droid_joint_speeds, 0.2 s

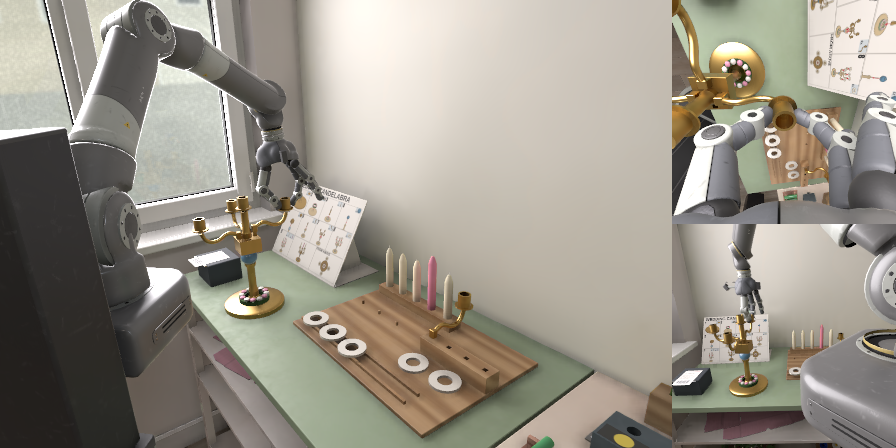R joints -10 39 -27 83 -3 68 15, 695 -105 1056, 6 -8 -100, 60 -79 10, 22, tips 0 -25 175, 30 108 170, 0 21 178, -30 94 177. Torso joints 811. Base. Camera -496 -482 1405, 93 18 -33, 18 -98 -5

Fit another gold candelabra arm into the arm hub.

[0.01, 0.05, 0.02, 0.03, 0.05, -0.09, 0.02, 0.95, 0.000, -0.014, 0.011, 0.000, 0.000, 0.000, 0.000, 0.021, 0.024, 0.000, 0.000, 0.000, 0.000, 0.000, 0.000, 0.00]
